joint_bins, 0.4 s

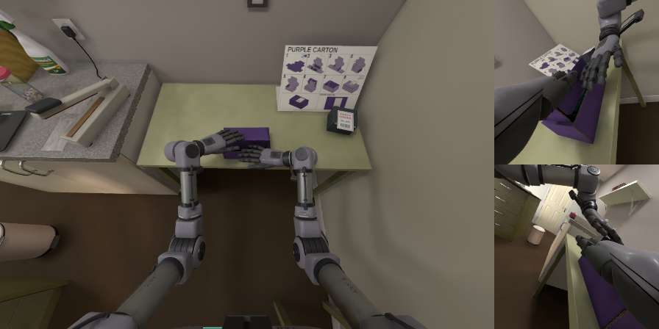R joints 19 -4 90 56 -90 -62, 513 -50 816, 1 43 -90, 25 87 42, 29, tips 56 104 74, 30 143 97, 5 153 102, -20 145 97, -45 125 79. L joints 20 -6 99 36 -83 -46, 566 96 862, 16 -26 -95, -56 77 -30, 32, tips 56 -103 74, 31 -148 89, 5 -154 102, -20 -145 98, -44 -122 85. Torso joints 421. Base. Head 0 66. Camera 220 0 1511, 41 0 -91, 0 -100 0

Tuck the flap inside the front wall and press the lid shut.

126 128 130 128 128 128 78 128 128 128 128 128 128 128 128 128 128 128 128 128 127 130 125 127 128 128 130 126 76 128 128 128 128 131 132 128 128 128 128 128 128 128 128 128 128 128 128 128 128 128
